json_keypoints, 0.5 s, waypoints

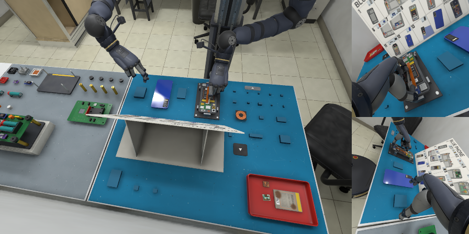R 353 -332 113, 0 1 -100, 29 96 1, 94, tips 15 -8 124, 24 101 126, 6 102 125, -10 40 66, -21 39 60. L 308 -9 26, 9 -13 -99, -99 -12 -7, 28, tips 16 -17 107, 16 -77 108, 6 -44 74, -10 -41 66, -22 -39 59. Base. Camera 803 6 649, -46 -18 -87, -27 96 -5
{"right": {"points": [352.5, -332.5, 233.0, 335.7, -386.3, 112.6, 369.5, -276.9, 113.4], "thumb": [14.6, -8.1, 124.2], "index": [23.8, 101.0, 125.6], "middle": [6.1, 101.7, 125.5], "ring": [-9.8, 40.5, 66.0], "little": [-21.5, 38.7, 59.7]}, "left": {"points": [297.5, 6.7, 144.6, 284.0, -11.3, 24.3, 331.8, -5.7, 27.8], "thumb": [16.1, -17.0, 106.8], "index": [16.0, -76.7, 107.9], "middle": [5.9, -43.8, 74.2], "ring": [-9.6, -40.6, 66.4], "little": [-21.5, -39.3, 59.2]}, "base": [0.0, 0.0, 0.000]}

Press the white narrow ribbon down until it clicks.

{"right": {"points": [352.5, -332.4, 233.0, 335.7, -386.3, 112.6, 369.5, -276.8, 113.4], "thumb": [14.6, -8.7, 124.0], "index": [23.8, 101.1, 125.8], "ring": [-9.8, 40.5, 66.2], "little": [-21.3, 38.7, 59.7]}, "left": {"points": [298.4, 7.6, 149.5, 284.9, -10.4, 29.2, 332.7, -4.8, 32.6], "thumb": [15.8, -16.7, 106.8], "index": [15.9, -76.5, 107.8], "middle": [5.9, -43.8, 74.3], "ring": [-9.6, -40.6, 66.6], "little": [-21.2, -39.4, 58.9]}}
